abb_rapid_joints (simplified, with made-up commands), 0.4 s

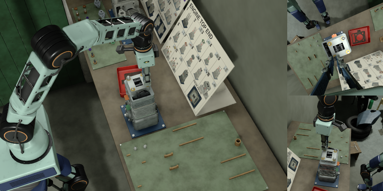R joints 16 27 38 101 -20 59 -143, 499 116 264, 1 -1 -100, 12 99 -1, 12. Torso joints 400. Base. Camera 258 -830 1469, 14 58 -80, 95 -31 -7
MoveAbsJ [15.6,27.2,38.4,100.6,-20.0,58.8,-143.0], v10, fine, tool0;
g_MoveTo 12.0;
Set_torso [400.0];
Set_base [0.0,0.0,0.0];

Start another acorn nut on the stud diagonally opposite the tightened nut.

MoveAbsJ [12.9,27.6,35.0,101.0,-19.0,57.2,-131.2], v40, fine, tool0;
g_MoveTo 0.2;
